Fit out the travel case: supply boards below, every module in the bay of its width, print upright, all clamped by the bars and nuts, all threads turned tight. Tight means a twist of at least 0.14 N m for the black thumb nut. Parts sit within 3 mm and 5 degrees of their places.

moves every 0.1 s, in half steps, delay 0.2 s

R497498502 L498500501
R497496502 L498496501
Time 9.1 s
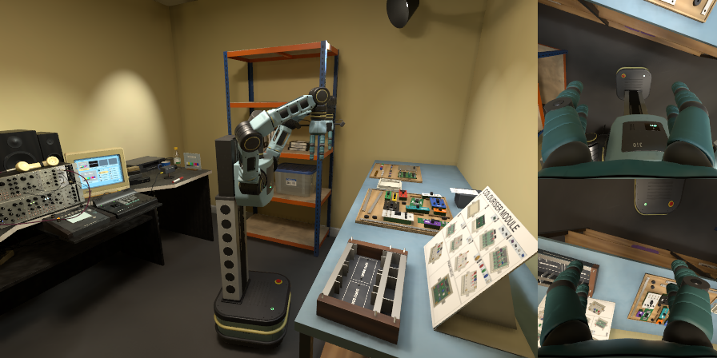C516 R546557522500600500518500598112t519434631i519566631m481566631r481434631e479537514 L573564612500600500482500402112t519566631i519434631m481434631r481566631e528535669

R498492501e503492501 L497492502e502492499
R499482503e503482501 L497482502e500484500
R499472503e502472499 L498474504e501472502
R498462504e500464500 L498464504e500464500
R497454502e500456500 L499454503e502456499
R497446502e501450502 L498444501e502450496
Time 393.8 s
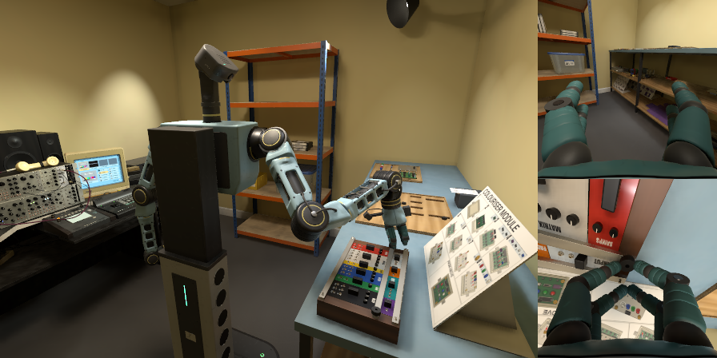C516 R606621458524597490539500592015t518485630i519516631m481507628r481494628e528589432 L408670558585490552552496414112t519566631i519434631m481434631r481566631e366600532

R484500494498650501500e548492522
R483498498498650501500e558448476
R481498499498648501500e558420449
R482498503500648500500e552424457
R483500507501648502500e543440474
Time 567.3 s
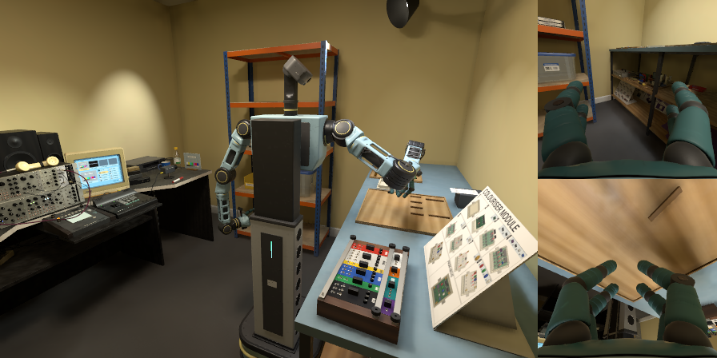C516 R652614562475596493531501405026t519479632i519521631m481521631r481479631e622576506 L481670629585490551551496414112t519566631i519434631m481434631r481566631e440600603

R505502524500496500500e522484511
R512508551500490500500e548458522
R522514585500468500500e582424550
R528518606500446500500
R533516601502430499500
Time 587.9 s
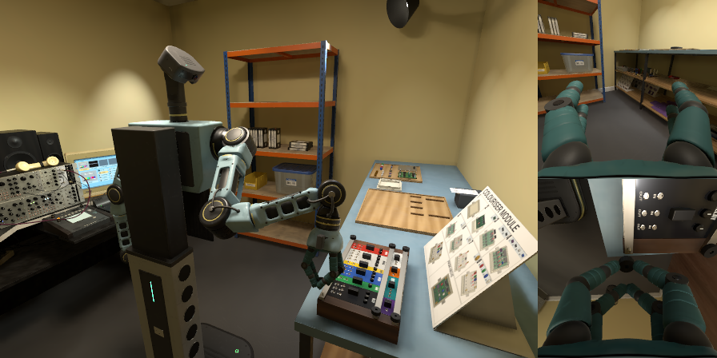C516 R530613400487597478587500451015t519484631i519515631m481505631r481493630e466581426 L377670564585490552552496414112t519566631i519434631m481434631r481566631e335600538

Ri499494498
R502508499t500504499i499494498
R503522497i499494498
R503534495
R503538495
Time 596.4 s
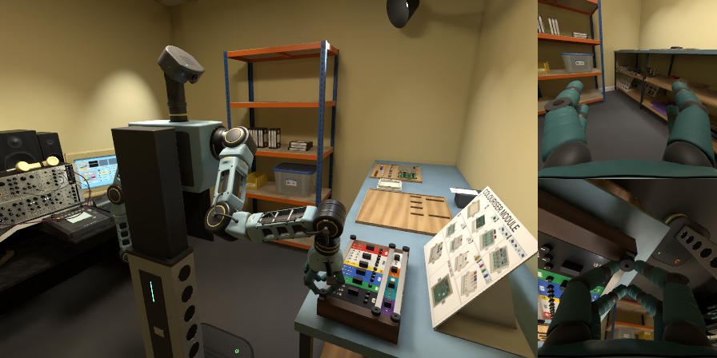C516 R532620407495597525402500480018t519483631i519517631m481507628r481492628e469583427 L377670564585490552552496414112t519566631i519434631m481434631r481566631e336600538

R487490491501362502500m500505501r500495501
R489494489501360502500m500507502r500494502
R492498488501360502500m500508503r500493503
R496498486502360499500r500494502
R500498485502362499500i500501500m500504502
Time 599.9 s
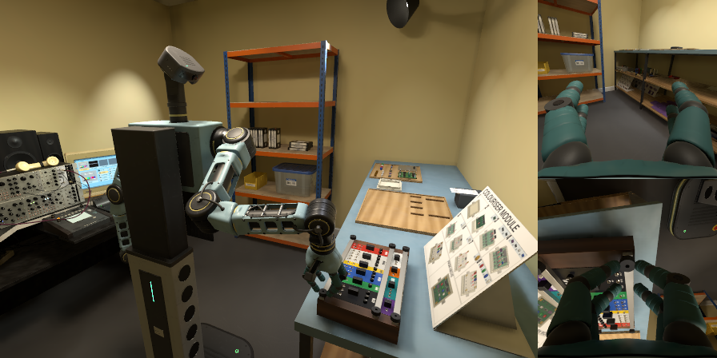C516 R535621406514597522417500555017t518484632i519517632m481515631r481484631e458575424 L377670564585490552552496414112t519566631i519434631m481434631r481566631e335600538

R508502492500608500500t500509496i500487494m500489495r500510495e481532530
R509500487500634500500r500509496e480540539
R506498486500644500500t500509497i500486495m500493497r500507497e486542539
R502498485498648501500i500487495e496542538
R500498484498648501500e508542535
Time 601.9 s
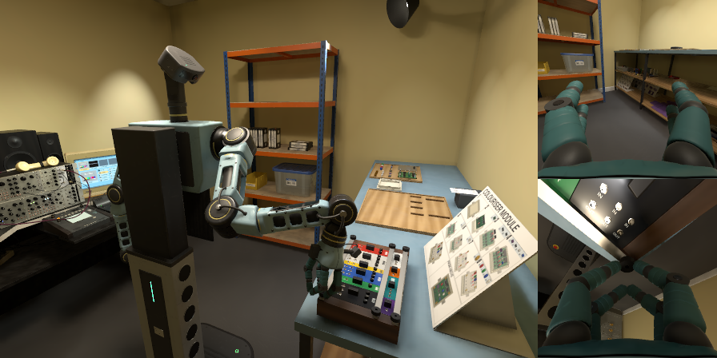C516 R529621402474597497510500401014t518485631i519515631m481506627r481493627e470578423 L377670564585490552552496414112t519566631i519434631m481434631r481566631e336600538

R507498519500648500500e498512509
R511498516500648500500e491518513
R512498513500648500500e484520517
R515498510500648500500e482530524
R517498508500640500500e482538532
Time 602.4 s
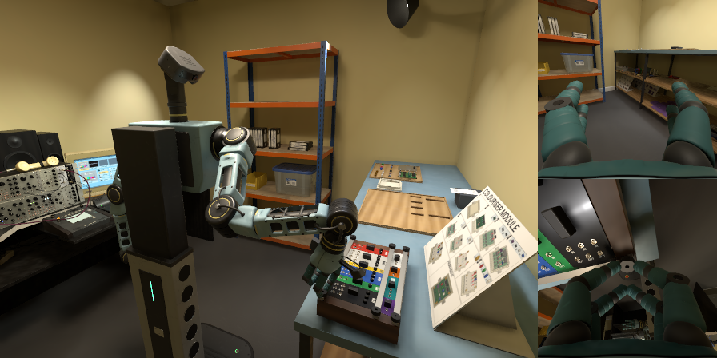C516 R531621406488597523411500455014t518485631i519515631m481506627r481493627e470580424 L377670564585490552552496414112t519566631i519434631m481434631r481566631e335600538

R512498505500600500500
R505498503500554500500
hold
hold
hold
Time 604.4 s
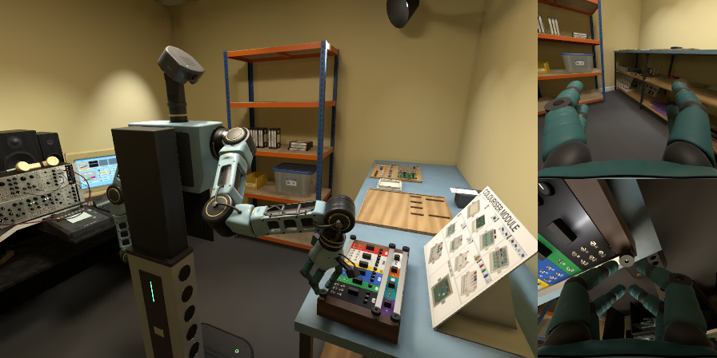C516 R530618405479597516439500421021t518481631i519519631m481512629r481487629e469576422 L377670564585490552552496414112t519566631i519434631m481434631r481566631e335600538

R496498486500360500500r500495502
R498498486501362502500
R502498485501362502500e483476492
R506498486502362501500m500501500r500498500e477492500
R509500487502360499500m500501500e469504507
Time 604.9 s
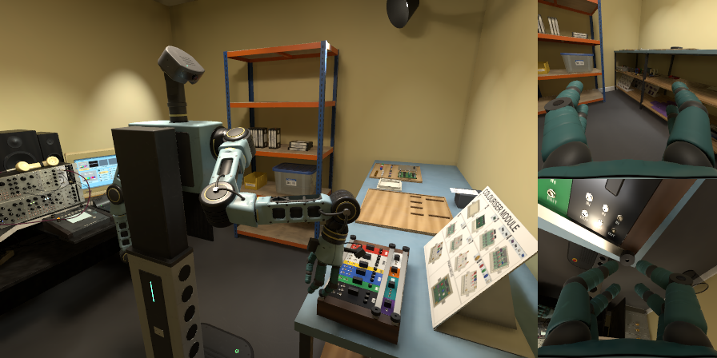C516 R529618402475596493526500404022t518481631i519519631m481518631r481482631e467567417 L377670564585490552552496414112t519566631i519434631m481434631r481566631e335600538

R512500491500360500500r500499500e463522516
R512498492500360500500e462544529
R515498496500360500500e464562541
R516500498500360500500e466568549
R517500502498360501500e469558546
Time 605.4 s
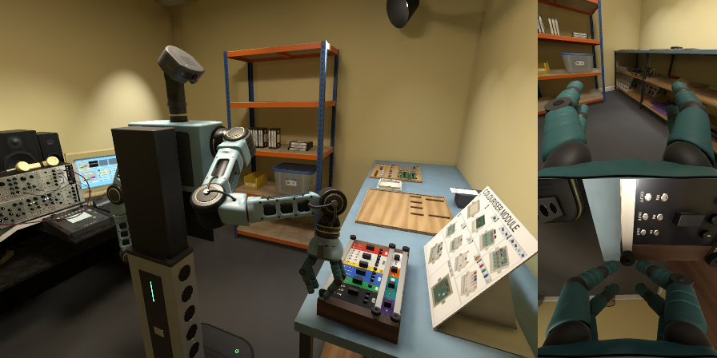C516 R532618399493597476596500473022t518481631i519519631m481519631r481480631e460572421 L377670564585490552552496414112t519566631i519434631m481434631r481566631e336600538

R516500506498362501500e472546541
R515500508498362501500e473528530
R513500511498360501500e477518523
R510500514498360501500e486516518
R509500516500360500500e491504507
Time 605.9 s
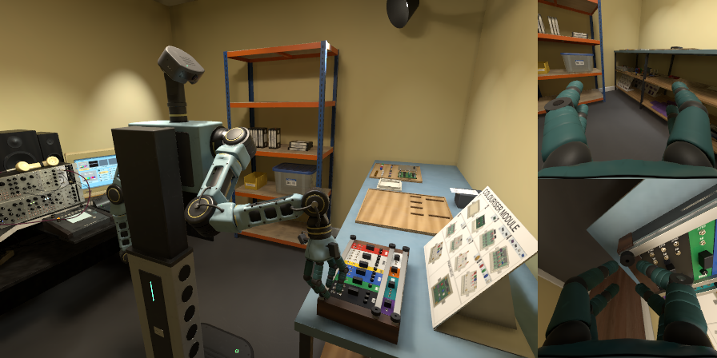C516 R536618400517597482573500568022t518481631i519519631m481519631r481480631e454581429 L377670564585490552552496414112t519566631i519434631m481434631r481566631e335600538

R505500517500360500500e501502502
R503500518500360500500e506492492
R499504519500360500500e510482483
R497508518500360500500e513472473
R492510515500360500500
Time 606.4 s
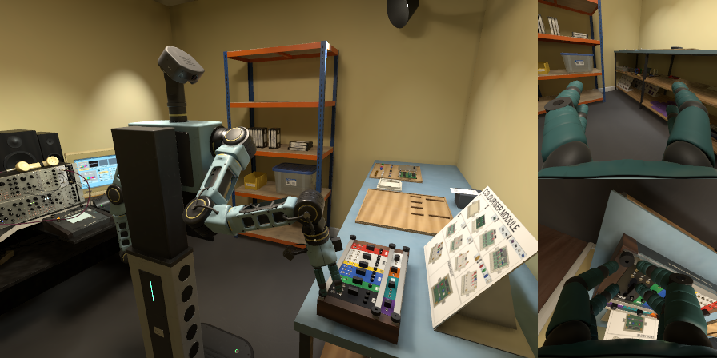C516 R537618404524597508469500595022t518481631i519519631m481519631r481480631e454581429 L377670564585490552552496414112t519566631i519434631m481434631r481566631e336600538

R491512513502368499500
R492508508501406498500
R495504505500450500500
hold
R499498504500496500500
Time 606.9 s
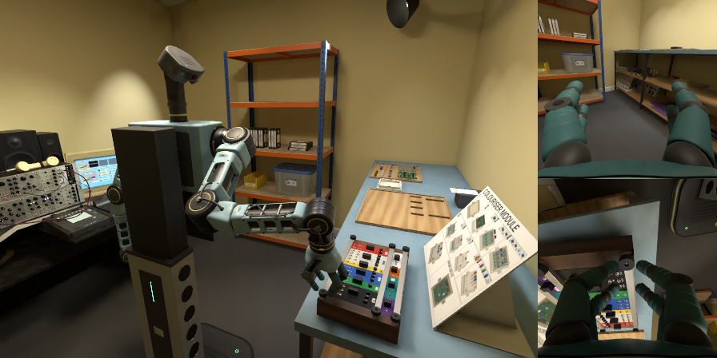C516 R535620406513597522414500550022t518481631i519519631m481519631r481480631e458575423 L377670564585490552552496414112t519566631i519434631m481434631r481566631e336600538

R501500502
R501500502
hold
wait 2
R501500502
hold
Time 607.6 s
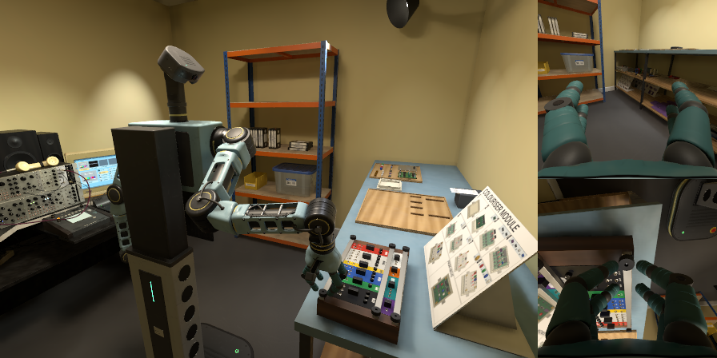C516 R535620406513597523413500550022t518481631i519519631m481519631r481480631e458575423 L377670564585490552552496414112t519566631i519434631m481434631r481566631e336600538

hold
R502502501500506500500t500505500i500495500m500495500r500504500
R502504501500512500500
R504504499500522500500t501500500r500504500
R504502499498536501500t500502499i500497499m500498499r500502499
R505502496498570501500t500506498i500492497m500494498r500506498
R508500492498608501500t500510497i500487495m500489496r500511496e481534530
R509500487500634500500t500509497i500487495m500489496r500511496e481542538
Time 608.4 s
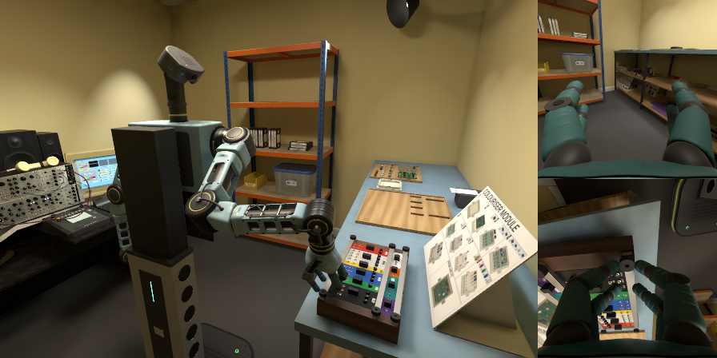C516 R536621406517597519426500567017t518483631i519516631m481514630r481485630e457576425 L377670564585490552552496414112t519566631i519434631m481434631r481566631e336600538

R506500486500644500500t500510497i500486495m500491497r500509497e488544541
R502500485499648498500m500495498e496542538
R500500484499648498500e508542535
R496500485499648498500e520544534
R492500486500648500500e534542532
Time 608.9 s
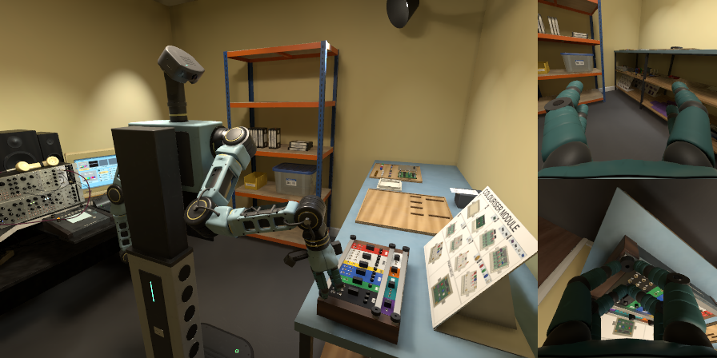C516 R537621402525597498509500600014t518485631i519516631m481506628r481493628e454585433 L377670564585490552552496414112t519566631i519434631m481434631r481566631e336600538

R489500489500650500500t500507497i500487495m500498499r500502499e546540531
R487500491500650500500i500488495m500499499r500501499e555538528
R486498495498650501500t500506498i500489496e566536528
R485498498498648501500i500488496e574534527
R484498502498648501500t501508497i500486495m500496498r500504499e552504494
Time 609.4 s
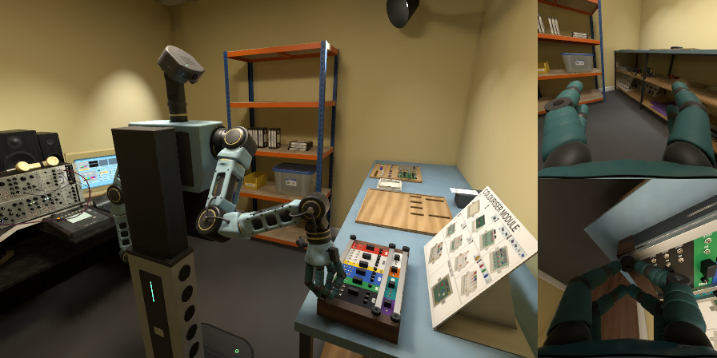C516 R534621399507597476596500528015t518485631i519516631m481507628r481493628e464594439 L377670564585490552552496414112t519566631i519434631m481434631r481566631e336600538

R485500506500648500500r500504498e517454439
R486500508501648502500t501509496e494414404
R484500511501648502500m500496498e495404406
R487498514500650500500e503418429
R490498517500650500500e508438452
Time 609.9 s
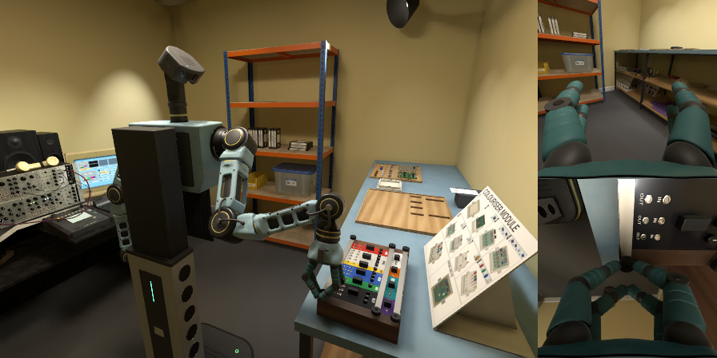C516 R531621400484597480577500436014t519484631i519515631m481506628r481493627e469586429 L377670564585490552552496414112t519566631i519434631m481434631r481566631e336600538

R495498518500650500500e509460471
R499498519502648499500e506478484
R503498518501648498500e503496497
R507498519499648498500e498512509
R511500516500648500500e491518513
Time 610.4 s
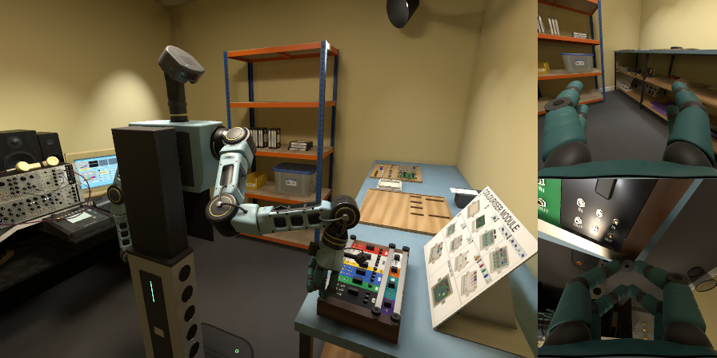C516 R529621403474597505478500402014t519485630i519515631m481506627r481493627e471577423 L377670564585490552552496414112t519566631i519434631m481434631r481566631e336600538

R512500513500648500500e483522515
R515498510500648500500e482530524
R517498508500640500500
R512498505500600500500
R505500503500554500500
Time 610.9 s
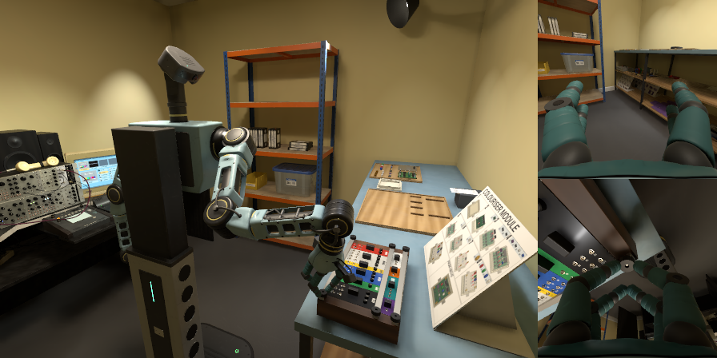C516 R532621407496597525401500485014t519485630i519515631m481506627r481493627e468583427 L377670564585490552552496414112t519566631i519434631m481434631r481566631e335600538

hold
hold
hold
Rt499509497i501486494
hold
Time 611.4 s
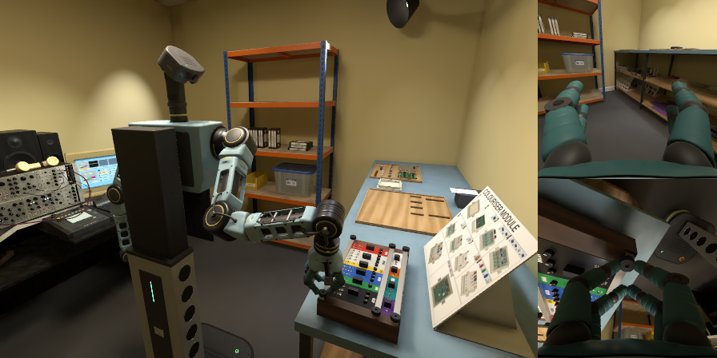C516 R533621407502597526400500508014t518484631i519515631m481506627r481493627e467585429 L377670564585490552552496414112t519566631i519434631m481434631r481566631e336600538

R499498502500496500500t500505498i500493497m500498499r500502499
R499496502500488500500t501500500i500501500m500501500r500501500
R497494503500460500500t501498500i500502500m500502500r500498500
R490488501500422500500t500497500i500503500m500503500r500497500
R487486497500386500500r500497500
R486484495500368500500t500499500
R488488493500362500500i500501500m500506502r500494502
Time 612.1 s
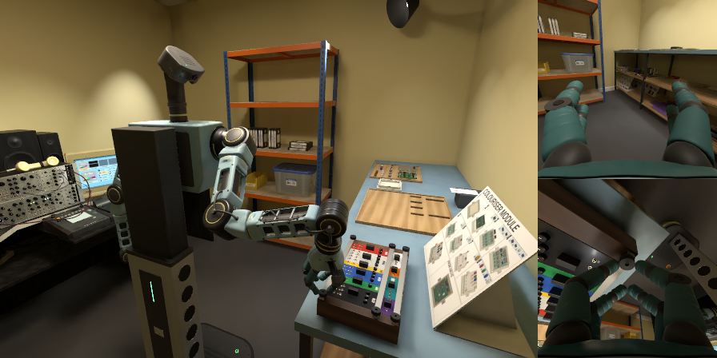C516 R532620407492597524405500470021t519481631i519518631m481509628r481491628e468581425 L377670564585490552552496414112t519566631i519434631m481434631r481566631e336600538

R489492491500362500500m500508502r500493502
R491496488500362500500m500508503r500492503
R494498485500360500500m500506502
R496498485501360502500t499499500
R500498485501360502500r500498501e486466485
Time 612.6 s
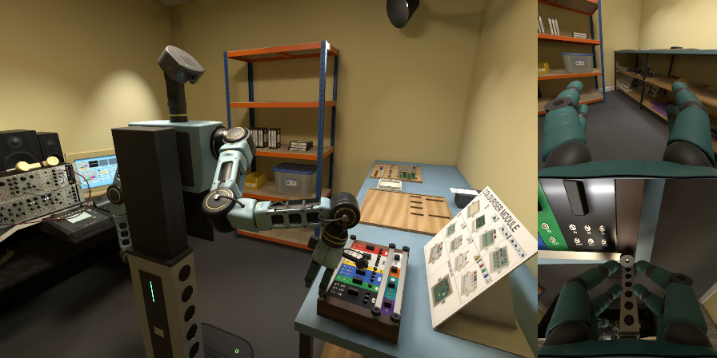C516 R529618404475597506476500403022t519481631i519519631m481517630r481483630e469571419 L377670564585490552552496414112t519566631i519434631m481434631r481566631e336600538

R505498486501362502500e480484495
R507498488502362499500m500501500e474498503
R509500489500362500500r500499500e467510509
R512500491500360500500e467532522
R515500494500360500500e464552535
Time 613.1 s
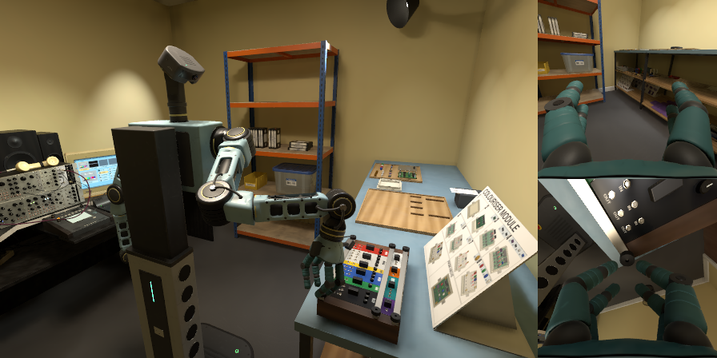C516 R530618400482597482570500429023t518480631i519519631m481519631r481481631e464567418 L377670564585490552552496414112t519566631i519434631m481434631r481566631e336600538

R516498498500360500500e465566545
R517500502500360500500e468562548
R516500504498360501500e470552543
R514500506498362501500e473536537
R515500508498362501500e477528529
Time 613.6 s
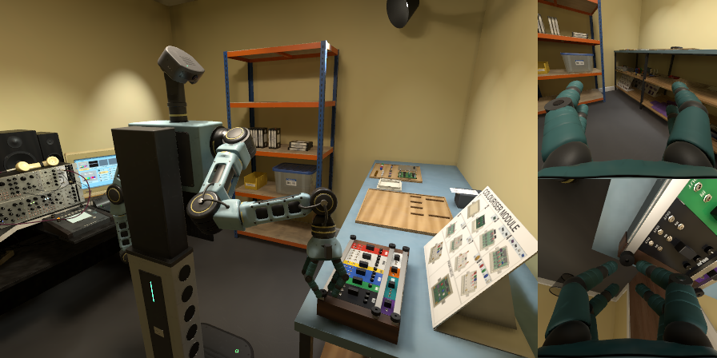C516 R534618399509597476594500534023t518480631i519519631m481519631r481480631e457578426 L377670564585490552552496414112t519566631i519434631m481434631r481566631e336600538

R512500513498360501500e483518521
R511500516498360501500e489510513
R507500517500360500500e495502504
R505500517500360500500e505498496
R500502516500360500500e508486485
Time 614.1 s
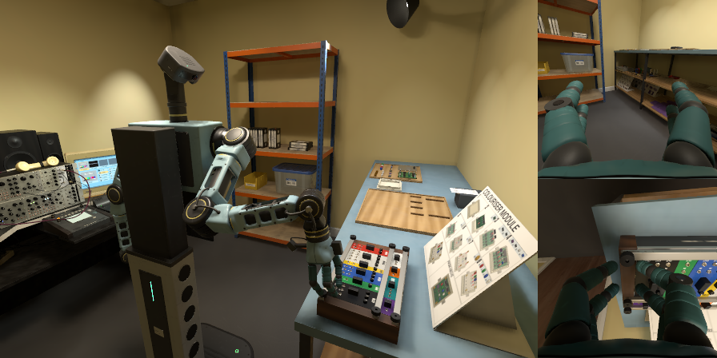C516 R537618402525597495520500598023t518480631i519519631m481519631r481480631e453582430 L377670564585490552552496414112t519566631i519434631m481434631r481566631e336600538

R498506517499360498500e510476476
R494510516499360498500e514468469
R492512515500360500500e522466467
R491510511500386500500
R494504508500430500500
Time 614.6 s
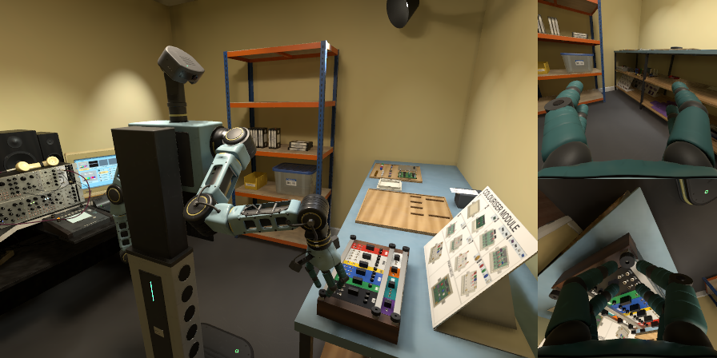C516 R536620406517597519426500567023t518480631i519519631m481519631r481480631e456578426 L377670564585490552552496414112t519566631i519434631m481434631r481566631e335600538

hold
R499500502500492500500
R499500502500498500500
R501500502
hold
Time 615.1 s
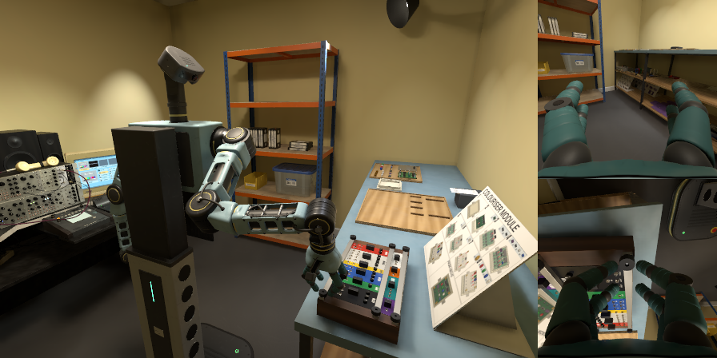C516 R535620406513597522413500550023t518480631i519519631m481519631r481480631e458575423 L377670564585490552552496414112t519566631i519434631m481434631r481566631e335600538

Rt500504500i500496500m500496500r500505500
R501502502500506500500
R502502501500512500500t500504500i500496500m500496500r500505500
R502502499500522500500t500500499i500498499m500499499r500502499
R504502499500534500500t500504499i500493498m500494498r500506498
R507502496500570500500t500507497i500488495m500490496r500510495
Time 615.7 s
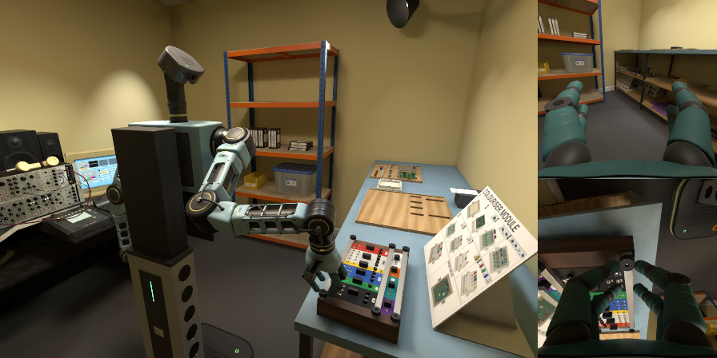C516 R535621406514597522417500555018t518483631i519517631m481516631r481485631e458576424 L377670564585490552552496414112t519566631i519434631m481434631r481566631e335600538

R508502492500606500500t500509497i500487495m500489496r500511495
R509500487500632500500t501509497i500486495m500491497r500509497e479538537
R506500486500642500500e488542541
R504500484500644500500m500496499r500504499e497544540
R500502484498644501500e506542536
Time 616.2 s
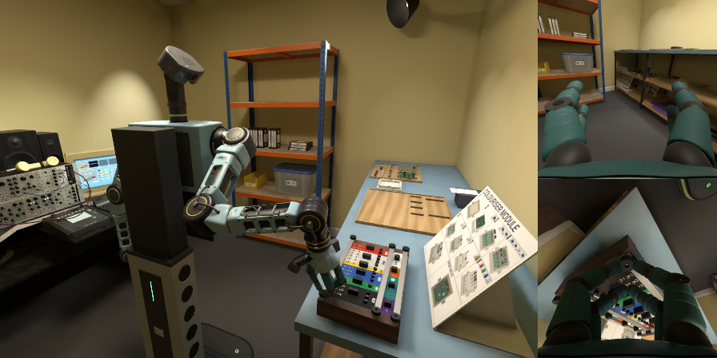C516 R537621404525597507475500597014t518485630i519515630m481507628r481494628e454581429 L377670564585490552552496414112t519566631i519434631m481434631r481566631e336600538

R496502485498644501500e515542533
R492502486498646501500e529542531
R490500486499646498500e542542532
R487502489500646500500
R486502494498646501500
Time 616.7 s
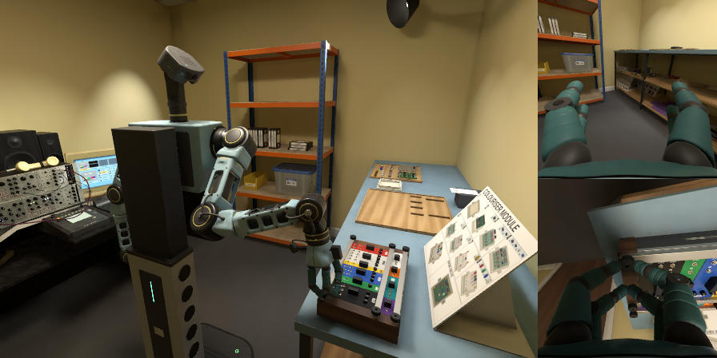C516 R535621399516597480580500561014t519485630i519515631m481507628r481494628e458590436 L377670564585490552552496414112t519566631i519434631m481434631r481566631e336600538

R482502497498646501500
R484500500498646501500e561518512
R485500504499638502500e530478465
R488502503499598502500e505462451
R492502500499554502500e494468462
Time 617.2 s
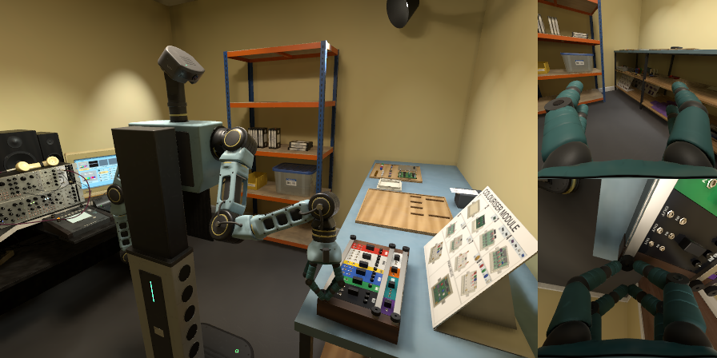C516 R532621399493597476595500470013t518485630i519515630m481507628r481494628e470595439 L377670564585490552552496414112t519566631i519434631m481434631r481566631e336600538

Rt500503499i500493497m500501500r500498500
R498502501
R498502501
hold
R498500501500496500500t500502499i500496499
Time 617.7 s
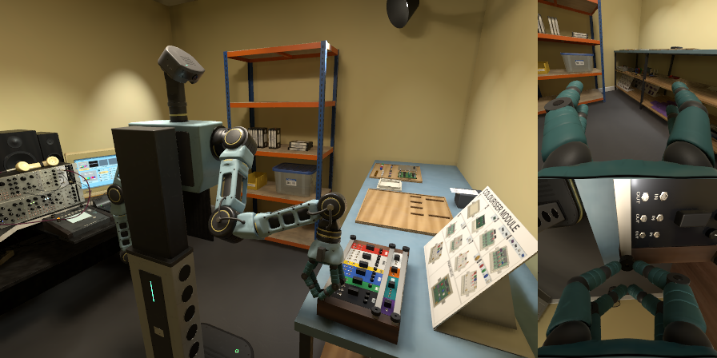C516 R531621399487597478586500449014t518485630i519515630m481508628r481492628e469591434 L377670564585490552552496414112t519566631i519434631m481434631r481566631e336600538

R500500500500492500500t501500500i500500501e492492492
R502496499500476500500t500498500i500502500m500502500r500498500e480478479
R505492496500450500500t500497500i500502500m500503500
R508490498500426500500r500498500
R510494497500414500500t500499500m500505501r500495501
R511500501500412500500t500500501i500501500m500507502r500493502
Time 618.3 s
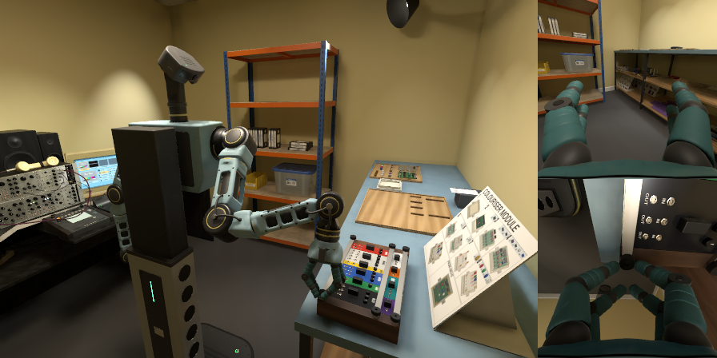C516 R532620399492596475596500471019t518482630i519517630m481510628r481491628e465587431 L377670564585490552552496414112t519566631i519434631m481434631r481566631e336600538

R509508502500416500500t500499501i500502501m500507503r500492503e464486497
R507510502502434499500m500506502
R505510503502460499500r500496501
hold
Rt501500500r500498500
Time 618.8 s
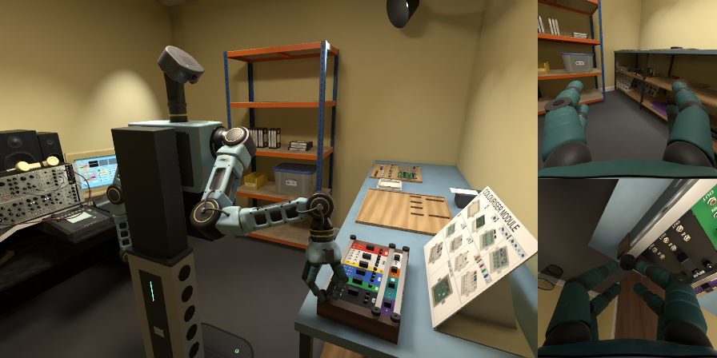C516 R534621399506597475597500524022t518481631i519519631m481518631r481482631e458584430 L377670564585490552552496414112t519566631i519434631m481434631r481566631e336600538

hold
Rm500501500
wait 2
Rt500505500i500494499m500496500r500504500
hold
Rt500505500i500494500m500496500
Rt500499500i500501500m500496500r500504500
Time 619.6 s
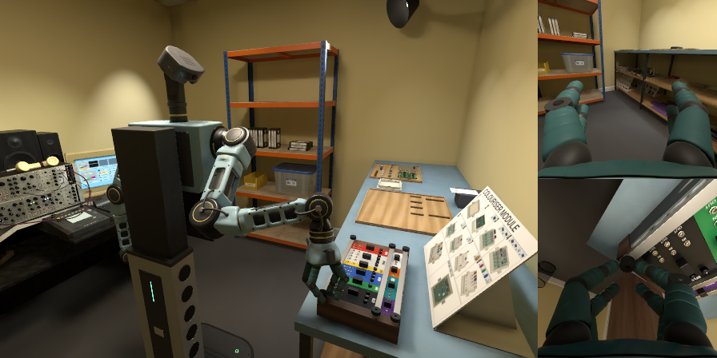C516 R534621399507597475596500526017t519484631i519517631m481517631r481483631e458584430 L377670564585490552552496414112t519566631i519434631m481434631r481566631e336600538

Rt500499500m500496501r500504501
Ri500500499m500496500
Rt500506498i500491497m500495498r500504498
Rt500515495i500478492m500483492r500516492
Rt500521490i500468484m500474484r500526484
Rt500522489i500467481m500475484r500525484
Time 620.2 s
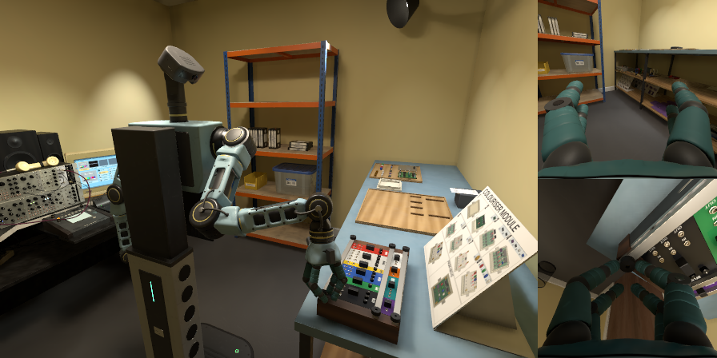C516 R534621399507597475597500526016t519484631i519516631m481511630r481489630e458584430 L377670564585490552552496414112t519566631i519434631m481434631r481566631e336600538

R500500500498504501500t500522489i500467481r500522486
R498500501498512501500
R498500501498524501500
R496500501500534500500
R496500501500542500500
